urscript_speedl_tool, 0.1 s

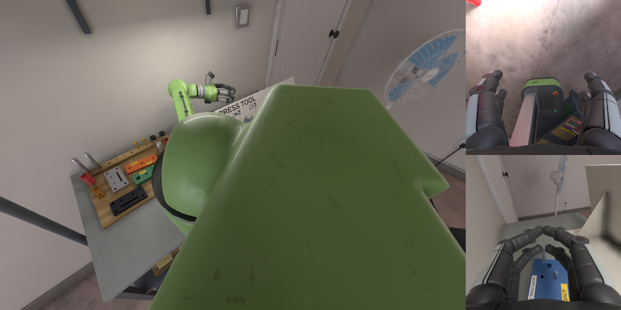R -3 427 777, 88 26 40, 42 0 -91, 0, tips 18 -6 146, 18 7 146, -18 10 147, -18 -10 147. L -84 608 -643, 0 100 1, -98 0 21, 126, tips 18 74 147, 18 -74 147, -18 -74 147, -18 74 147. Base. Head -83 49. Camera 1417, 0 75 66, 100 0 0

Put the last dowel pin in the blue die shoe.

speedl(in_tool([-0.004, -0.004, 0.007, 0.00, 0.00, 0.00]), a=5) # right
rq_move(255) # right
set_thumb([0.000, 0.000, 0.000]) # right
set_index([0.000, 0.000, 0.000]) # right
set_middle([0.000, 0.000, 0.000]) # right
set_ring([0.000, 0.000, 0.000]) # right
speedl(in_tool([-0.008, -0.001, -0.006, 0.00, 0.00, 0.00]), a=5) # left
rq_move(0) # left
set_thumb([0.000, 0.000, 0.000]) # left
set_index([0.000, 0.000, 0.000]) # left
set_middle([0.000, 0.000, 0.000]) # left
set_ring([0.000, 0.000, 0.000]) # left
set_base([0.000, 0.000, 0.00])
set_head([0.00, 0.00])
